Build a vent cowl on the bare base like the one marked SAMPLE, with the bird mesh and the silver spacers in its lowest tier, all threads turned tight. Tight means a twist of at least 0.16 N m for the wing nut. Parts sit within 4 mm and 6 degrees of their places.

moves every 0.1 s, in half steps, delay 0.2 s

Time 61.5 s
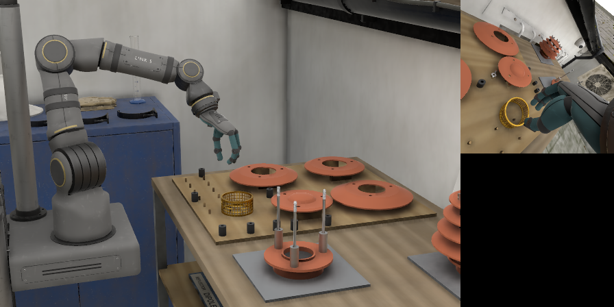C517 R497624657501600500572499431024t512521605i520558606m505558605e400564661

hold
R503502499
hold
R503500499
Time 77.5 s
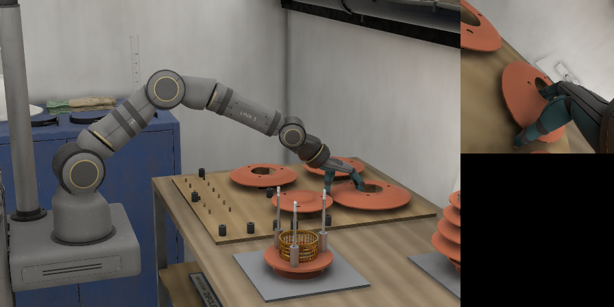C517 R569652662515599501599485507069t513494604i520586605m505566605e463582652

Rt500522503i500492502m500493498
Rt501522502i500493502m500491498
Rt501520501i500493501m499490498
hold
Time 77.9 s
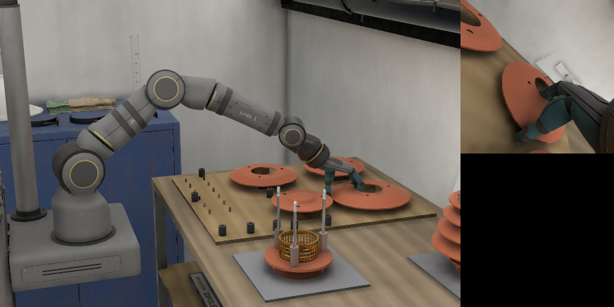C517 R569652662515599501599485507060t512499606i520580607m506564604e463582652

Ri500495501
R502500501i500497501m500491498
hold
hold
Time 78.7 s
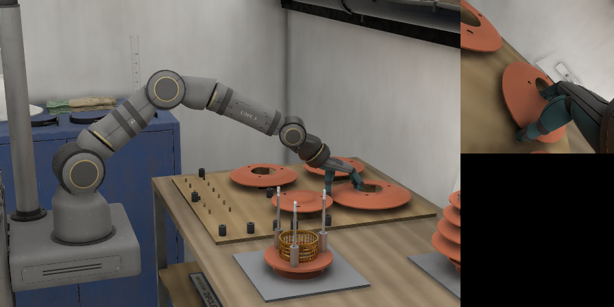C517 R569651662514599501599486507059t513500606i519580607m506563604e462582652

R467388439
R456388423504498495500
R447394409
R444402402504498495500
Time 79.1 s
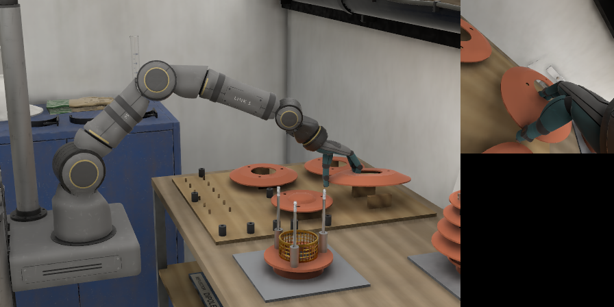C517 R566637657516599502598484507058t513500606i519580607m506563604e458576649

R439410396t499518501m499492499
R437420391504498495500
R434432386
R431444381504498495500
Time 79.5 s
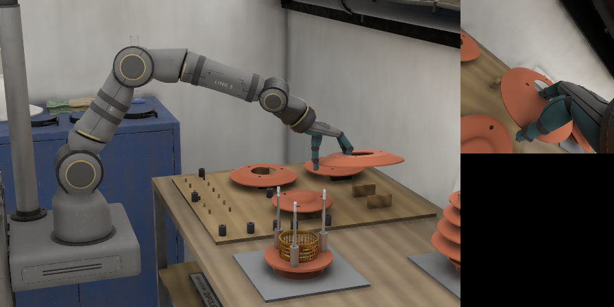C517 R557623642518598504598482508059t513500606i519580607m505563605e448566640

R429458376504498495500
R428468373504498495500
R426480371504500495500
R426488371504500495500
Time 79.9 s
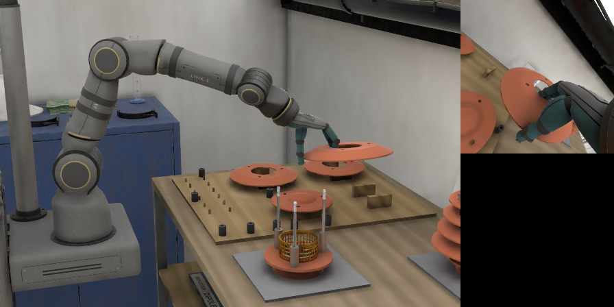C517 R547614624520598506597479509059t512500606i519580607m505563605e437561633

R426496371506498496500
R426498371506498496500
R426500371504498495500
R428498372504498495500
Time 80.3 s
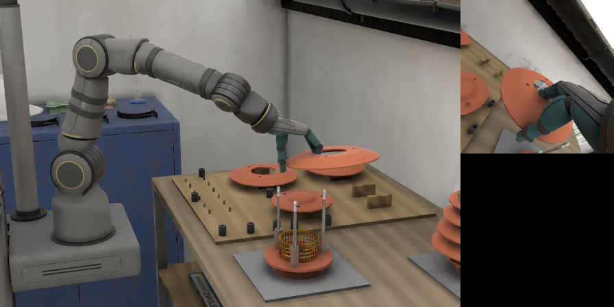C517 R535612604523597508597477508059t512500606i519580607m505563605e430559629

R429498374504498495500
R433500377504498495500
R441506397
R453514419503500497500
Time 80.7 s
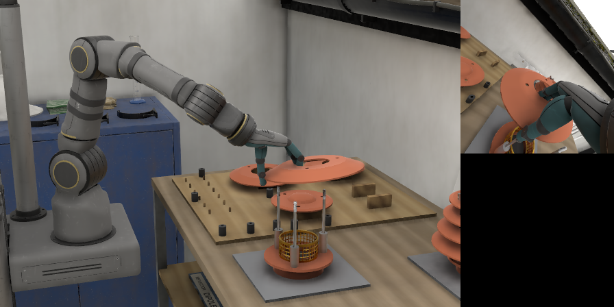C517 R522612582525596511596474509059t512500606i519580607m505563605e430559624

R470524450
R485530474
R495524490
hold
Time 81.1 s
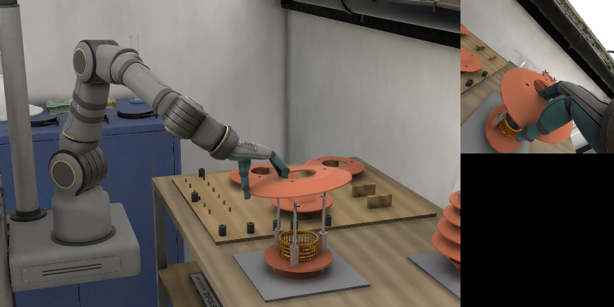C517 R516615572526596512596472509059t512500606i519580607m505563605e432560621

hold
Rt499517501i501496501m500493499
hold
hold
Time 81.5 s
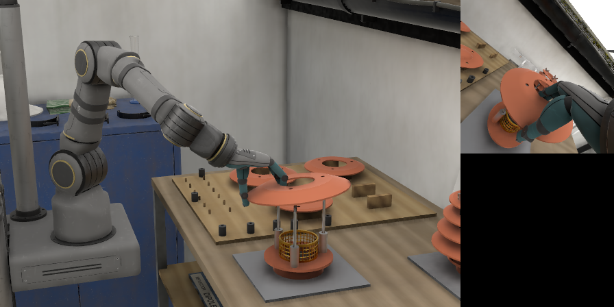C517 R516617571526596512596472509059t512500606i519580607m505563605e432561620

hold
R503500499501498503500
R503504497507494511500
R506506496512490516500
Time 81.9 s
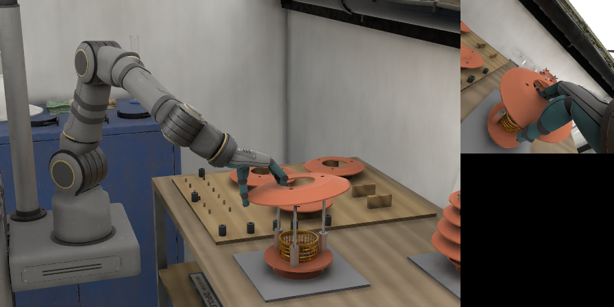C517 R516617571526596512596473509059t512500606i520580607m505564605e432561620

R506508496514488521500
R505510497513488519500
R504510499
R504510501
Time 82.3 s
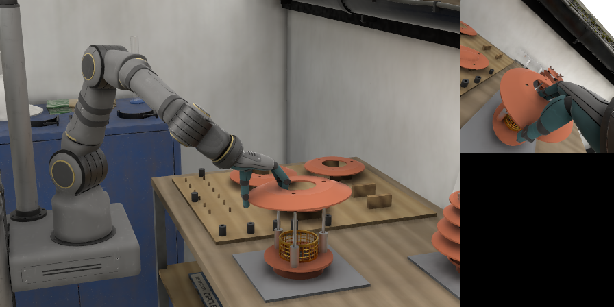C517 R516618571517597519597480512059t512500606i520580607m505564605e436563617

R501508503t501517501
hold
R498502499
hold
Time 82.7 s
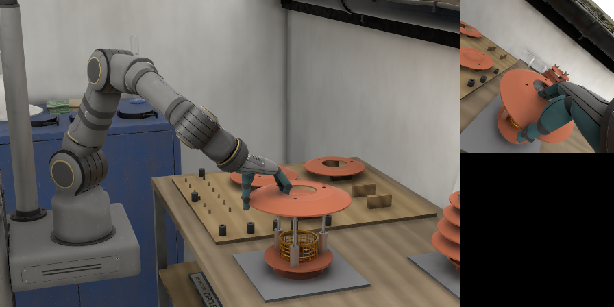C517 R517620571513597522598484514059t512500606i520580607m505564605e440565615

R499502497
R501502498
R503502499
R504500501
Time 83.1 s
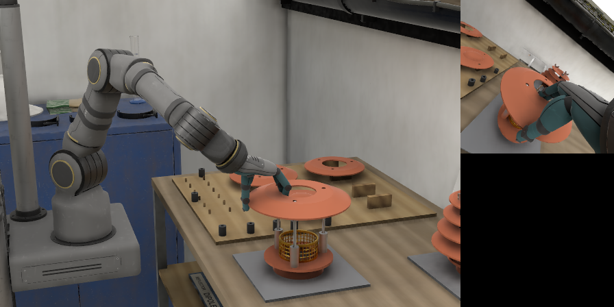C517 R516621571513597522598484514059t512500606i520580607m505564605e440565615

R503500503
R503502503
R499504502
R500504500
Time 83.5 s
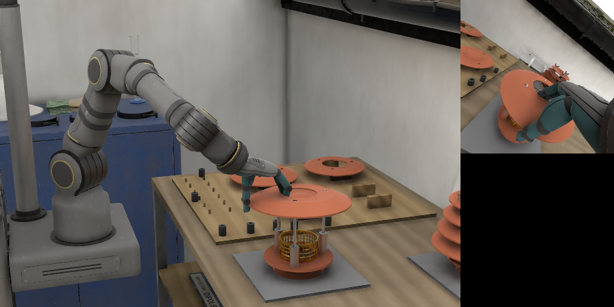C517 R517621571513597522598484514059t512500606i520580607m505564605e440565615

hold
hold
hold
hold
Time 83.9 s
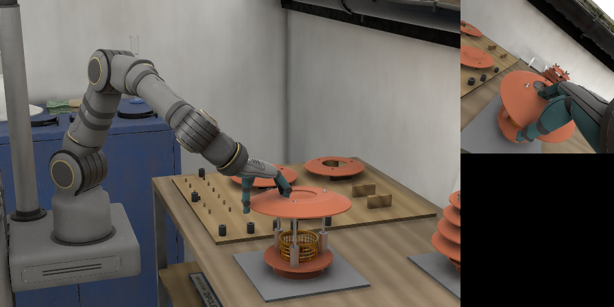C517 R517622571513597522598484514059t512500606i520580607m505564605e440565615

R500518500500500500500
R500538500
R497568501
R497584501500502500500
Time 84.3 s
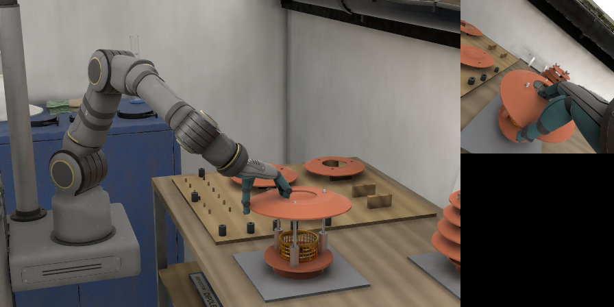C517 R517623571513597522598484514059t512500606i520580607m505564605e440565615

R497580501
R500562500
R500538500500500500500
hold
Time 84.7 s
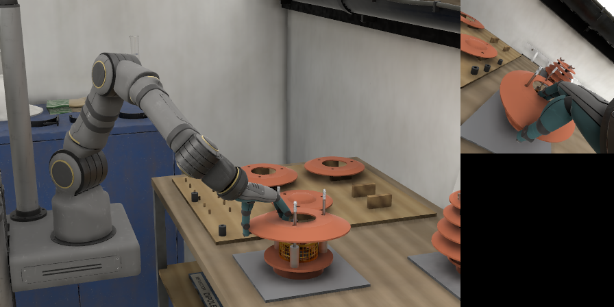C517 R516635571513597522598484514059t512500606i520580607m505564605e442566613

hold
hold
Rt502516501i500496501
hold
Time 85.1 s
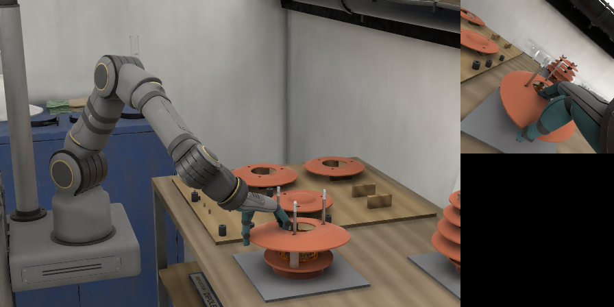C517 R516638571512597522598484514059t512500606i520580607m505564605e443567612

R499500502500500500500t501512501i500497500m500494499
Rt500504501i500499500m500498500
R500502500t499500500i500501500m500501500
R500504500t500499500
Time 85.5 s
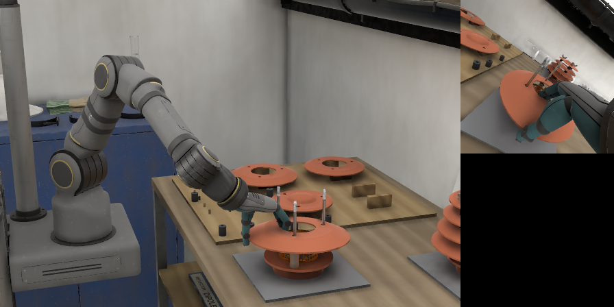C517 R516638571512597522598485514060t512499606i519580607m505564605e443567612

R500504500i501502500m500502500
R502508501t500499500m500503500
R501512503t500498500i500501500m500505501
R501514503m500505501
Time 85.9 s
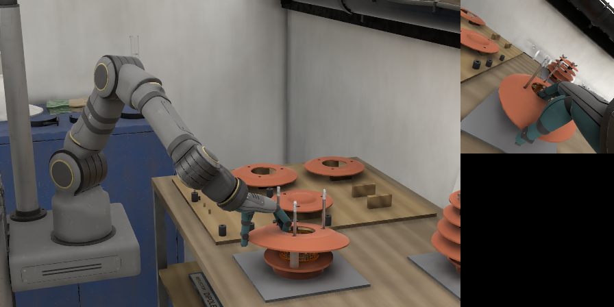C517 R516639570512597522598484514064t512496605i520581607m505566605e444567612

Rt501498500m500506501
R502498501t501500500m499506501
R502474501t500502500m499507502
R504432501t500503501
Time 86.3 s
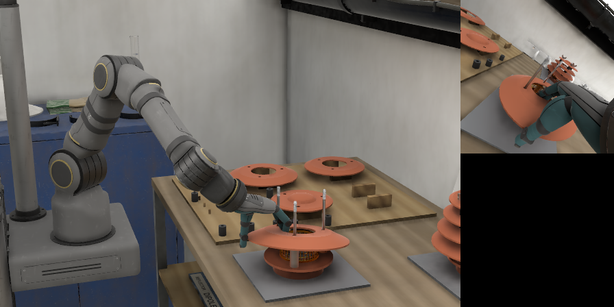C517 R516639570513597522598483514067t512494605i520582607m506567604e443567612

R502392501t500503501m500506502
R500368500
R498366499t500503501m500497500
R499390502t500499500i500502499m500500499
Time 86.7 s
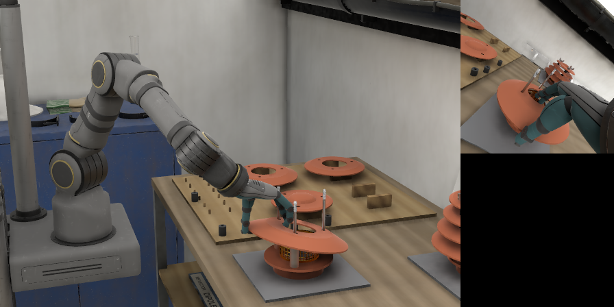C517 R517629571512597522598484514069t512497605i520582607m505575606e442566613

R501422503t500497499i500503499m500506499
R501456503t501496499m501512499
R502478501
Rt501497500
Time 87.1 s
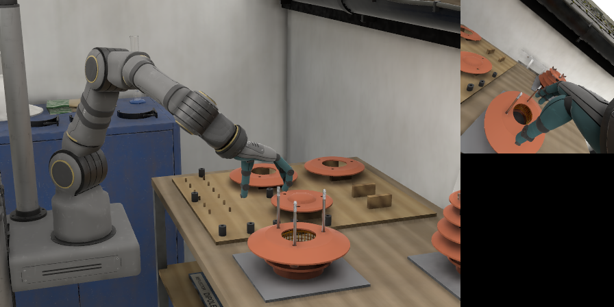C517 R516613571512597522598485514071t512497605i520584606m505577606e438564616

hold
Rt500499500i500501500
hold
Rt500501500i500498500m500497500
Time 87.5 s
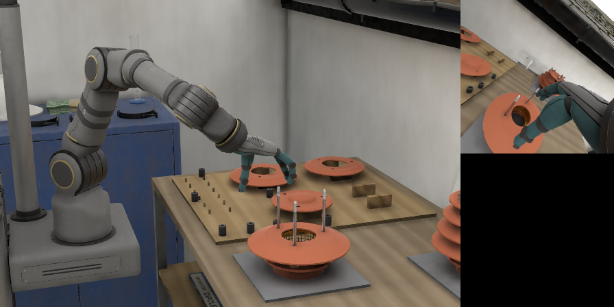C517 R516611571512597522598484514079t513493604i520585606m506585605e438564616

R503492505499502502500t500507500i500492500m500491500
R505486510499504502500t500511500i500490500m500488500
R512496533497514503500t500511500i500490499m500488500
R521516557496524507500t500511500i500490500m500488500
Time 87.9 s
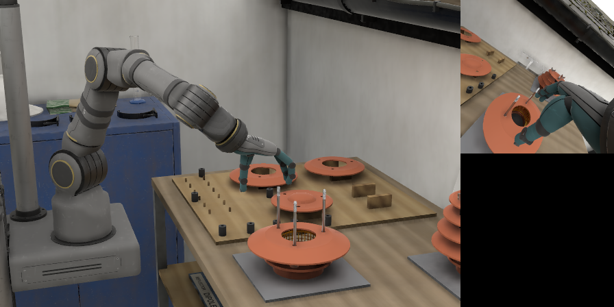C517 R516611571512597522598485514070t513497605i520580606m506580605e438564616

R530540588492536510500t500511500i500489500m500488500
R539556607489544513500t500511500i500489500m500495500
R543566619489550513500t500503500i500496500m500495500
R545568622487552515500t500503500i500496500
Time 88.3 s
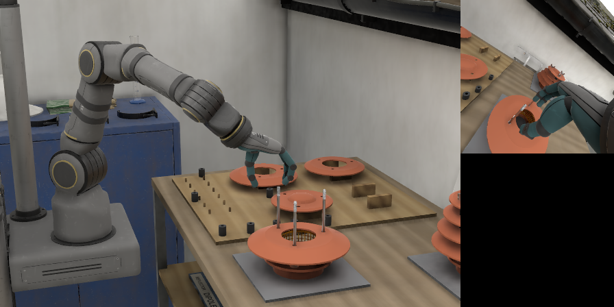C517 R520613579511598518599489501043t513511605i520567606m506565605e434561621

R546568624487552513500t500500499m500499500
R548568625487550513500t500508499i500494499m500497499
R548566625488550511500t500501500i500499500m500499500
R547566620488548511500t500507499i500497499m500496499
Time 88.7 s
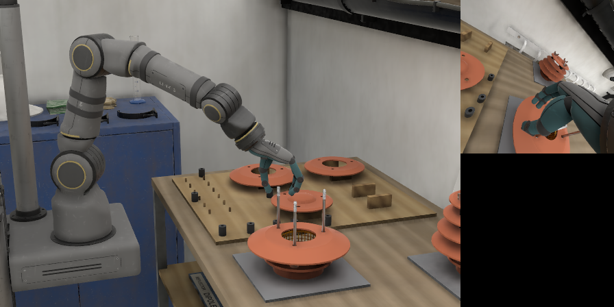C517 R526624598506599509597497474035t513515604i520562606m506563605e429558629

R540564603489544509500t500499500i500502500m500500501e554520562
R533564580490536505500m500501500
R521560551493524502500
R512552527496514501500m500501500
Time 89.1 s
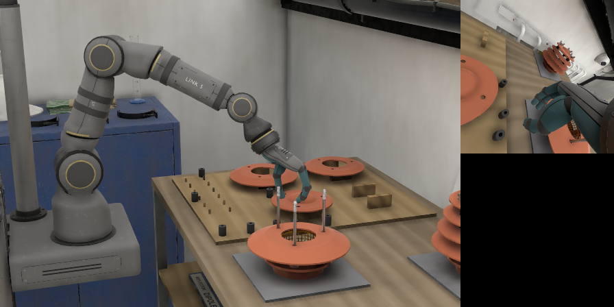C517 R533635616500600502587501451028t513519604i520560605m506560605e435560635

R505536510
hold
R502506501
hold
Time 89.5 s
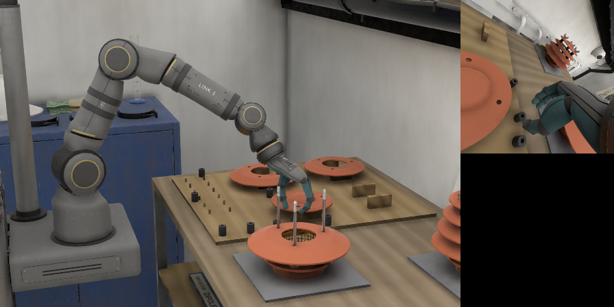C517 R535643620500600500583500444032t513517604i520561605m506562605e440563642

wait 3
R500518500502500501500t500504500i500496500m500495500
R497536501
R497548501t500504500i500496500m500495500
R500546500t500501500i501500500m500499500
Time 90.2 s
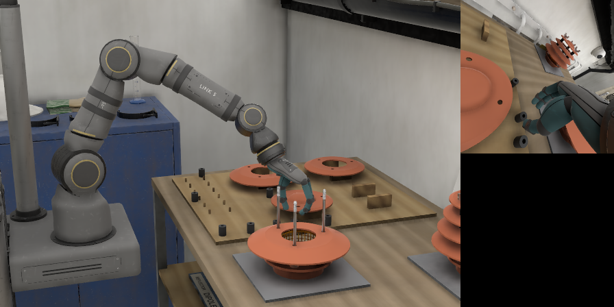C517 R535643621500600500583500444030t513518604i520561605m506561605e441563642

R500532500t500506499i500497500m500497499
R500518500t500499500i500501500m500499500
Rt500505499i500497499m500496499
Rt500499500i500499500m500501500
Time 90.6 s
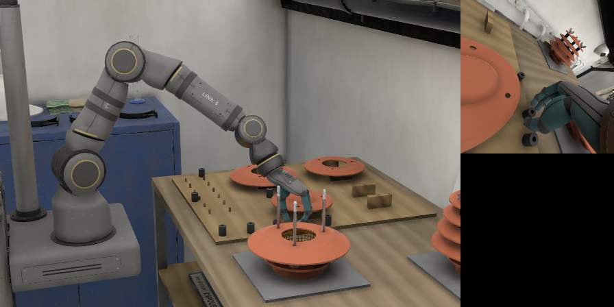C517 R535650621500600500583501444023t513522604i520557605m506557605e444565644

Rt500503500i500498500m500499500
Rt500507499i499496500m500497499
Rt499504501i498496500m498496501
Rt499504501i498496500m498496501
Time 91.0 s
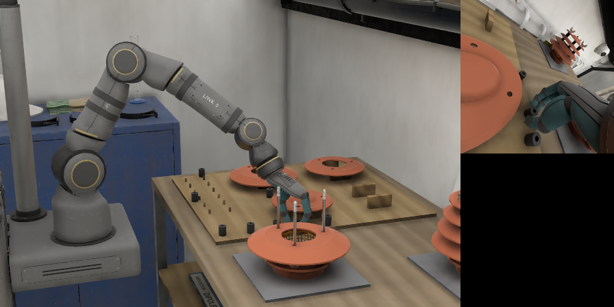C517 R534651621500600500583500444018t513524604i520555605m506555605e444565644

Ri498496500m498496500
Rt499503501m499496500
Rt499504500i499496500m499496500
Rt499506500i500496500m499496500
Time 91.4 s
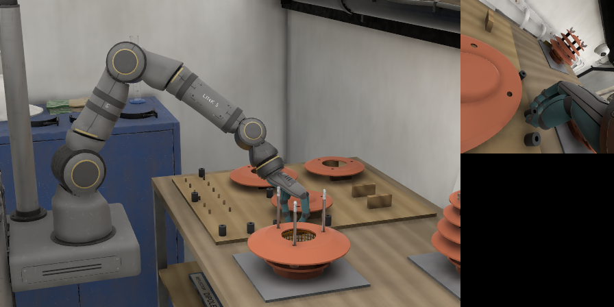C517 R534651621500600500583500444012t512527605i518552605m503551605e444565644

Rt500510498i501496500m500495500
Rt501513497m501494499
hold
hold
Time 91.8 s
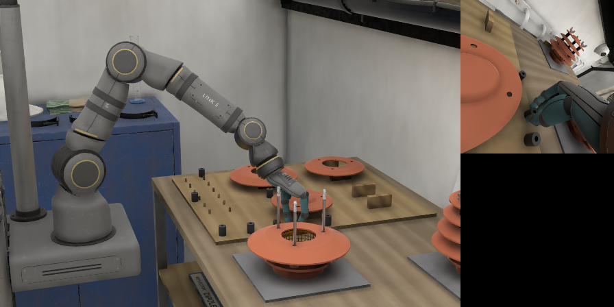C517 R534651621500600501583500444009t511528606i518551607m502549607e444565644

R501486498t500503498m501501499
R502468494t499502499m501503500
R507438479t499501499m501504500
R512414458t499505498m501503499
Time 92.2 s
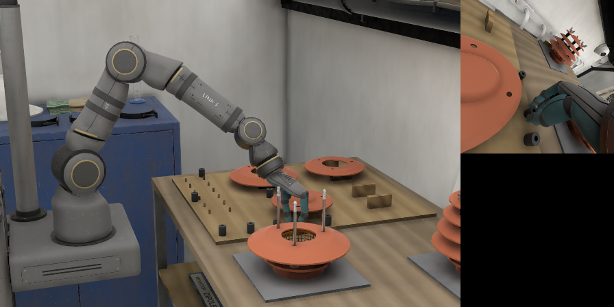C517 R534650621500600500583501444010t511528606i519552607m503549607e444565644

R516404432t501506498m501500499
R521404410t502509497
R523408396
R525410390
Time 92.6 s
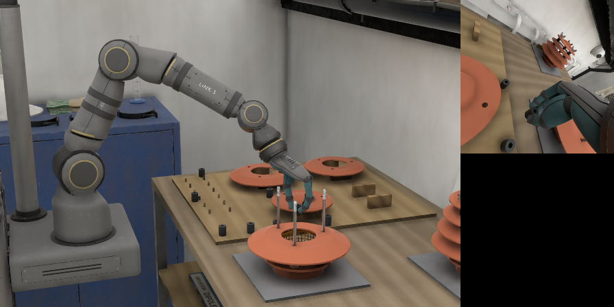C517 R536638614500600501583500444011t509529605i519551607m504553606e441563640

R526412388498498499500
R526412388
R525414390
R526416395
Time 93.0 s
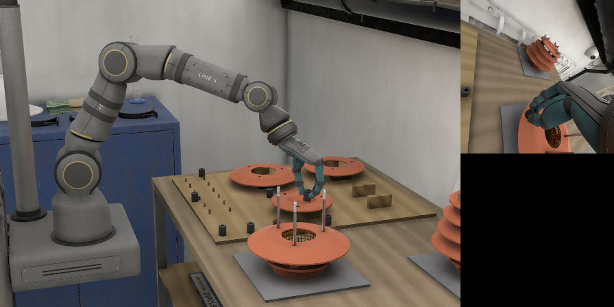C517 R540624598500600500583501444010t510530604i519552607m505553607e443563634

R521428408
R518444426
R512468449
R508490469
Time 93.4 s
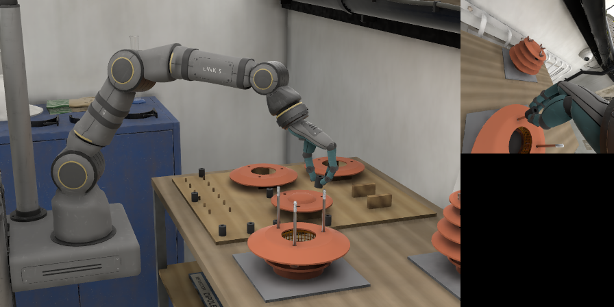C517 R543612582500600500583500445010t510530604i519552607m505553607e449567628

R503502484
hold
hold
R501500498
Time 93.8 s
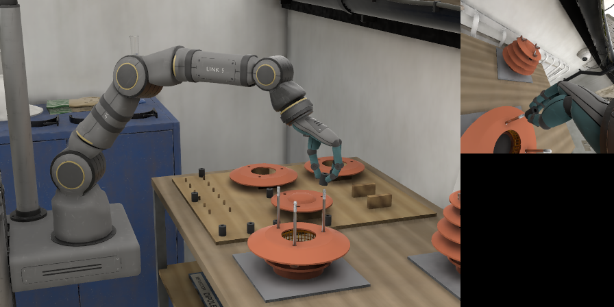C517 R545609576500600500583500445010t510530604i519552607m505553607e452569624

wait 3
R500500500501500498500
R499502502501500492500
R499506504499500485500
R498506506499500479500
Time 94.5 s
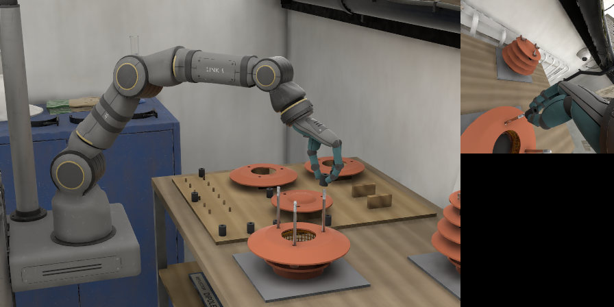C517 R545609576500600500583500445010t510530604i519552607m505553607e452569624

R496508505497500476500
R496510505500500481500
R497512503
R499514502
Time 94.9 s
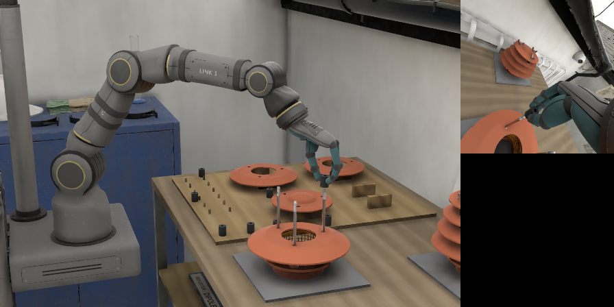C517 R545610577509600499583492445010t510530604i519552607m505553607e448566626

R502516501
R502516501
hold
hold
